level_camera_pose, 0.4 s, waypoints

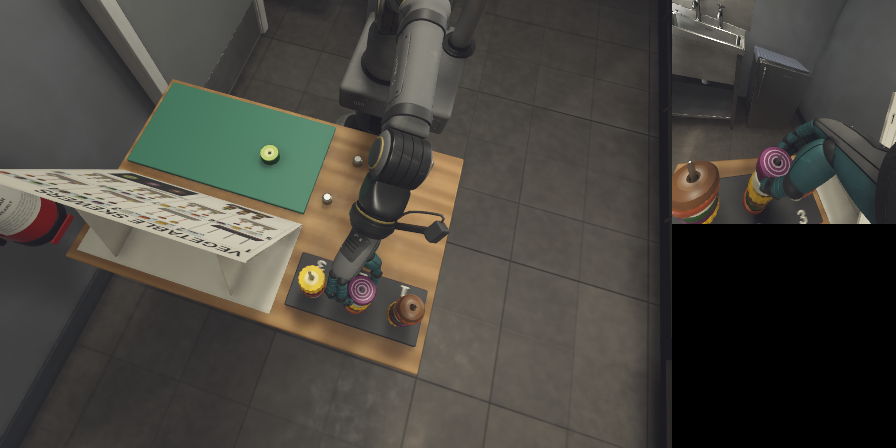R 45 538 88, 22 92 -33, -82 0 -57, 39, tips 13 12 105, 18 63 105, 3 64 105. Base. Camera 690, 1 94 34, 100 -1 0
R511635272522592467418500443039t500500500i500500500m500500500 B500500500

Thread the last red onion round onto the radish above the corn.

R511638272522592467418500443041t500499500i500501500m500501500
